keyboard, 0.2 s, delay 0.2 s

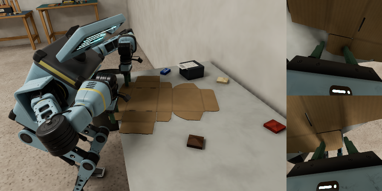R -176 584 809, 1 98 19, -12 19 -97, 60. L -133 582 1149, -1 100 -6, -12 -6 -99, 61. Base. Camera 1396, -3 51 86, 100 7 0

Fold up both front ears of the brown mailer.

R> d1 w3 L> f1 s3 x1
